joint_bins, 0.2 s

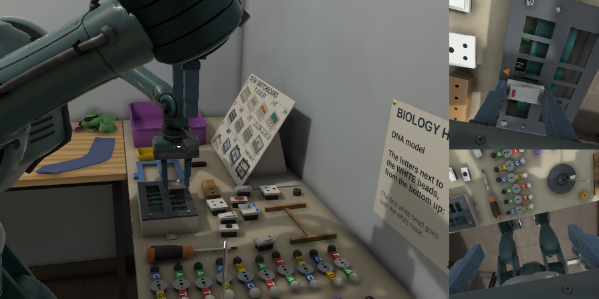R joints 120 25 -87 106 -59 97 -96, 349 -50 389, 0 0 -100, 0 -100 0, 110. L joints 89 65 -110 117 -101 72 -36, 381 286 86, 0 1 -100, -100 0 0, 45. Torso joints 408. Base. Camera 244 -726 562, 24 91 -35, 97 -24 4

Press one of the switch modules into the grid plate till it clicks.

128 128 128 128 128 128 128 255 127 127 125 126 126 124 128 76 128 128 128 128
